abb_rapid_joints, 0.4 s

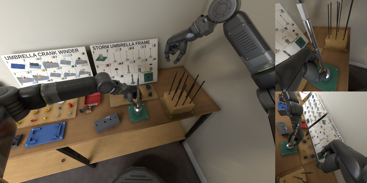R joints 86 36 -51 85 88 -87 -14, 549 -143 317, 0 0 -100, 50 86 0, 7, tips 15 31 125, 15 63 126, 6 43 74, -10 40 66, -22 39 60. L joints 80 38 -91 101 79 -39 36, 472 8 101, -26 -35 -90, -82 58 1, 15, tips 15 -26 125, 15 -69 126, 6 -43 72, -10 -40 66, -21 -39 60. Torso joints 255. Base. Head 1 44. Camera 112 1 592, 67 1 -75, 2 -100 0
T_ROB_R: MoveAbsJ [85.5,35.7,-51.0,84.6,88.0,-86.6,-14.2], vmax, fine, tool0;
T_ROB_R: g_MoveTo 6.7;
T_ROB_R: Set_thumb [15.2,31.1,124.6];
T_ROB_R: Set_index [15.4,62.5,126.0];
T_ROB_R: Set_middle [6.3,43.1,74.4];
T_ROB_R: Set_ring [-9.7,40.3,65.8];
T_ROB_R: Set_little [-21.6,39.0,59.6];
T_ROB_L: MoveAbsJ [79.8,37.9,-90.8,100.9,78.9,-39.0,36.3], vmax, fine, tool0;
T_ROB_L: g_MoveTo 15.0;
T_ROB_L: Set_thumb [14.8,-25.6,124.7];
T_ROB_L: Set_index [14.8,-68.6,126.1];
T_ROB_L: Set_middle [6.1,-42.5,71.7];
T_ROB_L: Set_ring [-9.7,-40.2,65.7];
T_ROB_L: Set_little [-21.4,-39.0,59.7];
Set_torso [254.9];
Set_base [0.0,0.0,0.0];
Set_head [1.1,43.9];

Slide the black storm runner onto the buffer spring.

T_ROB_R: Set_thumb [15.1,31.2,124.6];
T_ROB_R: Set_index [15.3,62.4,125.9];
T_ROB_R: Set_middle [6.3,43.1,74.6];
T_ROB_R: Set_ring [-9.8,40.3,65.4];
T_ROB_R: Set_little [-21.4,39.0,59.7];
T_ROB_L: MoveAbsJ [79.9,38.8,-90.2,99.5,81.9,-39.3,32.7], vmax, fine, tool0;
T_ROB_L: Set_thumb [14.7,-25.2,124.7];
T_ROB_L: Set_index [14.7,-68.3,126.0];
T_ROB_L: Set_middle [6.1,-43.5,74.2];
T_ROB_L: Set_ring [-9.8,-40.3,65.4];
T_ROB_L: Set_little [-21.2,-39.0,59.9];
Set_base [0.1,0.1,0.0];
Set_head [1.0,43.8];
